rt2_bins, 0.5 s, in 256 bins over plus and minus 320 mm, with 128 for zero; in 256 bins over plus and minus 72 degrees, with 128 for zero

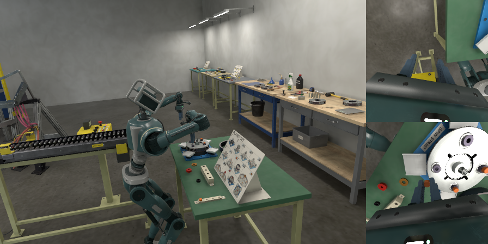R 371 -10 137, 0 0 -100, 64 77 0, 14. L 425 425 200, 0 0 -100, -49 -87 0, 50. Base. Camera -203 -1638 819, 28 91 -29, 94 -32 -8

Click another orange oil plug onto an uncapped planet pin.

0 131 140 120 128 128 128 254 128 128 128 128 128 128 138 128 128 128
